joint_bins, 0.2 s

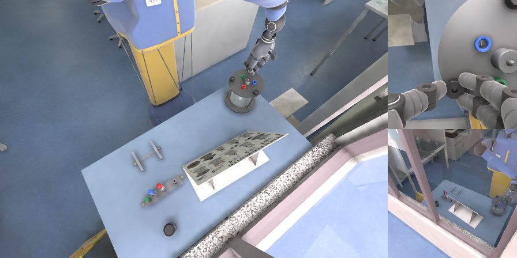R joints 115 -11 -113 102 -57 19 -60, 561 290 195, -1 1 -100, -12 -99 0, 14, tips 0 -19 176, 15 18 177, -15 17 178. Torso joints 794. Base. Camera 962 -373 922, -35 24 -90, 55 83 0

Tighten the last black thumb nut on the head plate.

120 131 136 127 115 122 202 0 128 128 128 128 128 128 128 128 128 128 128 128 128
